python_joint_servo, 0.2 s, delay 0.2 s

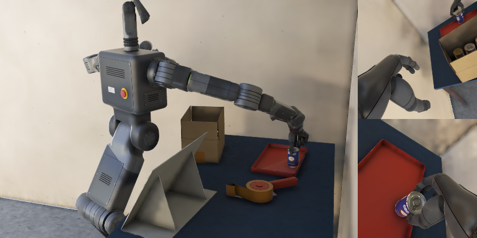R joints 66 56 -92 53 117 -33 -35, 552 -467 842, -5 4 -100, 96 27 -4, 47, tips 15 15 124, 23 77 125, 6 76 125, -10 40 65, -21 39 58. L joints 53 74 -42 121 90 -58 -4, 419 246 1114, 12 -12 -98, -69 70 -17, 75, tips 15 -2 124, 24 -92 125, 6 -91 125, -10 -40 66, -21 -39 59. Torso joints 377. Base. Camera -1048 -1508 1592, 62 72 -30, 75 -66 -4
right.servo_j([1.145, 0.970, -1.613, 0.921, 2.041, -0.575, -0.607])
right.gripper.move(0.047)
right.move_thumb(0.015, 0.015, 0.124)
right.move_index(0.023, 0.077, 0.125)
right.move_middle(0.006, 0.076, 0.125)
right.move_ring(-0.010, 0.040, 0.065)
right.move_little(-0.021, 0.039, 0.058)
left.servo_j([0.933, 1.295, -0.737, 2.105, 1.579, -1.015, -0.062])
left.gripper.move(0.075)
left.move_thumb(0.015, -0.002, 0.124)
left.move_index(0.024, -0.092, 0.125)
left.move_middle(0.006, -0.091, 0.125)
left.move_ring(-0.010, -0.040, 0.066)
left.move_little(-0.021, -0.039, 0.059)
torso.move(0.377)
base.move(0.000, 0.000, 0.000)

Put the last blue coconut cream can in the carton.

right.servo_j([1.362, 1.084, -1.712, 1.111, 1.926, -0.665, -0.416])
right.gripper.move(0.031)
right.move_thumb(0.017, 0.039, 0.119)
right.move_index(0.022, 0.064, 0.123)
right.move_middle(0.006, 0.064, 0.122)
right.move_ring(-0.010, 0.040, 0.061)
right.move_little(-0.021, 0.040, 0.055)
left.servo_j([0.931, 1.297, -0.737, 2.107, 1.579, -1.012, -0.063])
left.move_index(0.023, -0.092, 0.125)
left.move_ring(-0.010, -0.040, 0.067)
